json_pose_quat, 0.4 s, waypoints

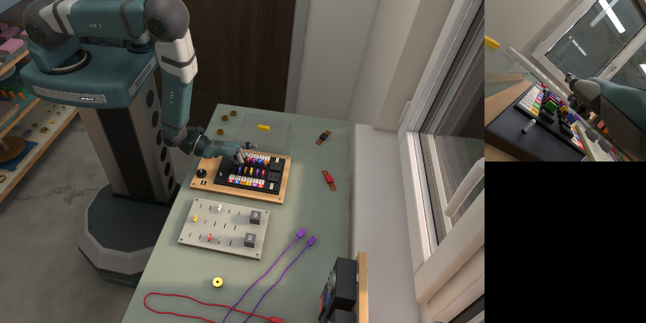R 95 511 741, 6 61 -79, 8 78 62, 0, tips 54 100 78, 23 47 57, 5 46 54. Base. Camera 787 659 1533, -66 -15 -73, -22 98 -1
{"arm": {"position": [0.095, 0.511, 0.741], "rotation": [0.017, 0.046, 0.945, 0.325], "gripper": 0.000, "thumb": [0.054, 0.100, 0.078], "index": [0.023, 0.047, 0.057], "middle": [0.005, 0.046, 0.054]}, "base": [0.000, 0.000, 0.000]}

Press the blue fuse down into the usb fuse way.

{"arm": {"position": [0.095, 0.513, 0.732], "index": [0.023, 0.051, 0.055], "middle": [0.005, 0.051, 0.053]}}
